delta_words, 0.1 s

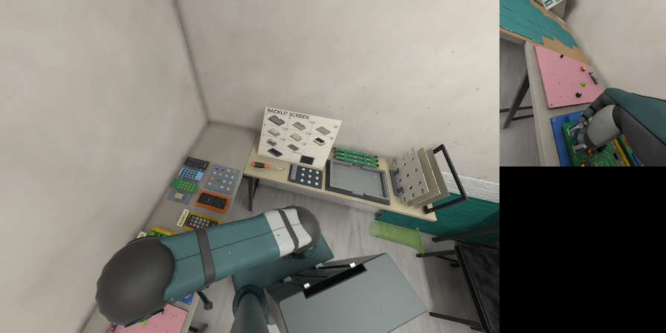R -261 835 -62, -3 100 -1, -94 -4 -35, 3, tips 15 35 124, 16 60 125, 7 45 62. Base. Camera 1684, 0 84 54, 100 0 0

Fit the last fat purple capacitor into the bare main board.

R down 2 near 1 close 3t502510497i501490497m500500501
